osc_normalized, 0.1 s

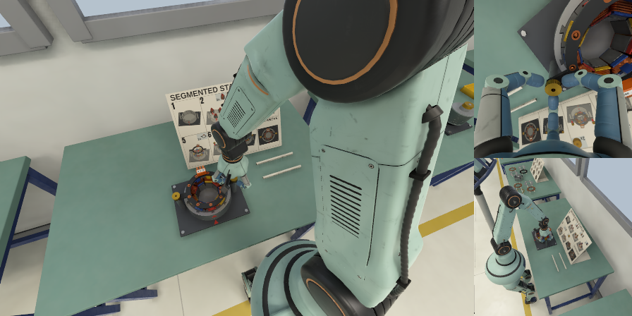R 340 94 98, 1 -1 -100, 88 47 0, 32, tips 0 -24 132, 21 12 132, -20 12 132. Base. Camera 36 187 698, 53 -18 -83, -32 -95 0

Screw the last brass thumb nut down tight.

[0.000, 0.000, 0.000, -0.007, -0.003, 0.315, 0.56, 0.000, 0.000, 0.000, 0.000, 0.000, 0.000, 0.000, 0.000, 0.000, 0.000, 0.000, 0.000]
